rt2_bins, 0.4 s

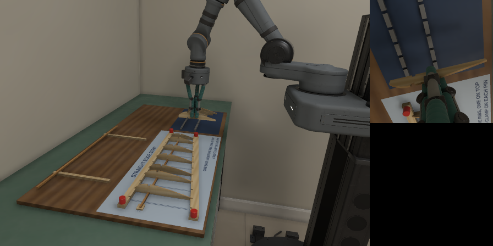R 493 -125 877, 0 -1 -100, -87 -50 0, 7. Base. Camera 331 941 1224, 18 -92 -34, -98 -20 4

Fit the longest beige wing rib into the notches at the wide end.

0 127 207 127 128 128 128 245 128 128 128
